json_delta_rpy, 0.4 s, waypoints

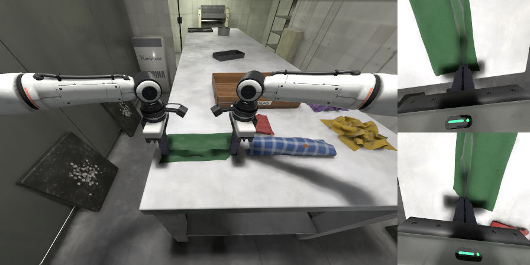R 469 -133 17, 0 0 -100, 100 1 0, 2. L 466 127 17, 0 0 -100, -100 -1 0, 2. Base. Head 0 45. Camera 151 0 429, 71 0 -71, 0 -100 0

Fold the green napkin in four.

{"right": {"position": {"x": 9.3, "y": 6.8, "z": -1.2}, "grip": 0.00}, "left": {"position": {"x": 0.9, "y": -2.0, "z": -0.9}, "grip": 0.00}, "head": {"pan": -0.1, "tilt": 0.0}}
